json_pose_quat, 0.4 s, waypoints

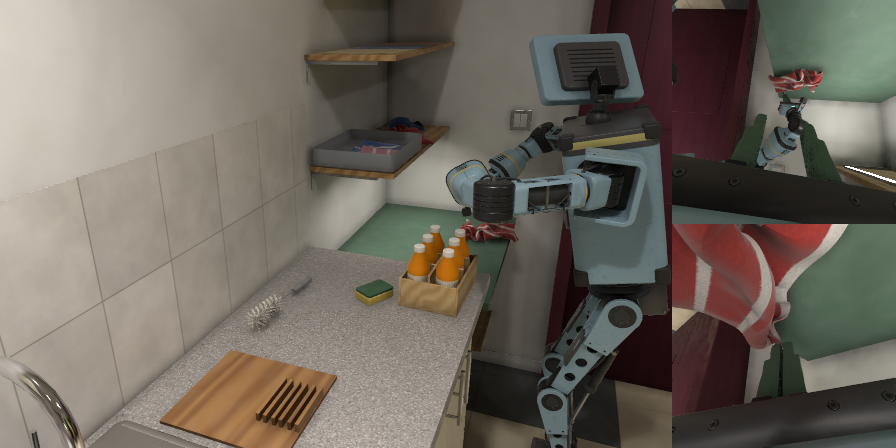R 343 -503 844, -35 -48 -80, 89 -44 -12, 1. L 368 43 1088, -6 -79 -61, 98 -16 11, 40. Base. Camera 96 1740 1659, 39 -85 -36, -91 -41 -2
{"right": {"position": [0.343, -0.503, 0.844], "rotation": [0.114, 0.796, 0.517, -0.293], "gripper": 0.001}, "left": {"position": [0.368, 0.043, 1.088], "rotation": [0.323, 0.699, 0.562, -0.303], "gripper": 0.040}, "base": [0.000, 0.000, 0.000]}

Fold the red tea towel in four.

{"right": {"position": [0.349, -0.468, 0.874], "rotation": [0.139, 0.785, 0.534, -0.281]}, "left": {"position": [0.368, 0.042, 1.089], "rotation": [0.320, 0.702, 0.560, -0.303]}, "base": [-0.001, 0.000, 0.000]}
